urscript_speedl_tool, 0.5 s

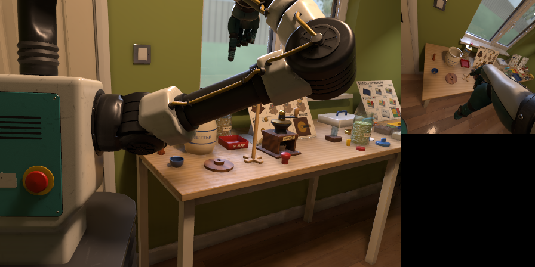R 86 20 847, -11 99 9, 12 -8 99, 72, tips 15 -12 123, 15 106 124, 6 43 74, -10 40 66, -21 39 60. Base. Camera 461, 1 28 96, 100 -4 0

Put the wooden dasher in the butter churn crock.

speedl(in_tool([-0.085, 0.238, 0.082, -0.26, 0.45, 0.67]), a=5)
rq_move(65)
set_thumb([0.000, 0.000, 0.000])
set_index([0.000, 0.000, 0.000])
set_middle([0.000, 0.000, 0.000])
set_ring([0.000, 0.000, 0.000])
set_little([0.000, 0.000, 0.000])
set_base([0.000, 0.000, 0.000])
